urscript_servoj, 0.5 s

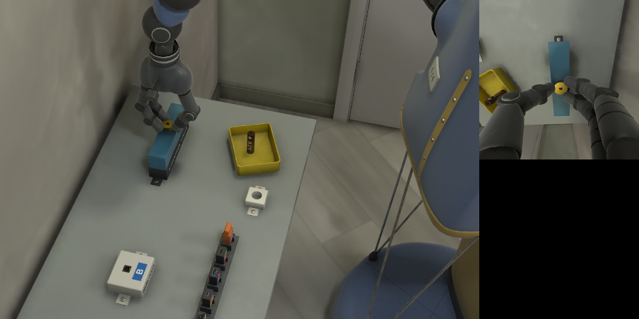R joints 130 26 -130 116 -56 23 -160, 694 -108 897, 0 0 -100, 90 -43 0, 14, tips 0 -19 176, 15 18 178, -15 17 177. Torso joints 527. Camera 674 1102 2117, -7 -66 -74, -100 9 2
servoj([2.2721, 0.4451, -2.2671, 2.0169, -0.9854, 0.4098, -2.7958])
rq_move(232)
set_thumb([0.000, -0.019, 0.176])
set_index([0.015, 0.018, 0.178])
set_middle([-0.015, 0.017, 0.177])
set_torso([0.527])

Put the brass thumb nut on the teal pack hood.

servoj([2.1833, 0.4958, -2.1388, 2.0052, -1.1146, 0.3698, -1.8293])
rq_move(255)
set_thumb([0.000, -0.010, 0.173])
set_index([0.015, 0.009, 0.175])
set_middle([-0.015, 0.012, 0.176])
